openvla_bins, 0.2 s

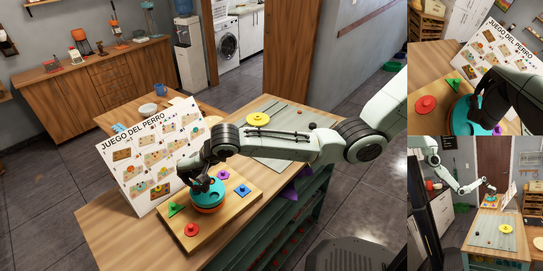R -28 172 751, 13 80 59, -79 -27 54, 6, tips 22 37 128, 24 72 131, 8 53 83, -13 49 73. Base. Camera 1590, -13 -79 -59

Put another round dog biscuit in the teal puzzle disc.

127 129 128 128 128 128 7 128 128 128 128 128 128 128 128 128 128 128 128 128 128 128
